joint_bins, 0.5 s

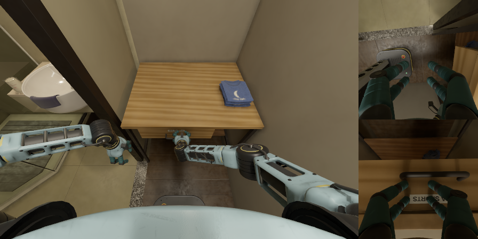R joints 42 6 -102 59 -12 -56 19, 517 -14 90, 77 0 -64, 1 100 0, 37, tips 18 -26 131, 19 26 131, -19 26 131, -19 -26 131. L joints 71 71 -107 124 -116 65 54, 338 266 222, 0 0 -100, 99 -10 0, 36, tips 18 26 131, 19 -26 131, -19 -27 131, -19 27 131. Torso joints 781. Base. Head 0 55. Camera 124 2 827, 57 0 -82, 0 -100 0

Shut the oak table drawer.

126 135 127 145 127 119 127 84 128 128 128 128 128 128 128 128 128 128 128 128 128 129 128 129 127 128 128 255 128 160 128 128 96 128 128 97 129 128 159 129 128 128 128 128 128 128
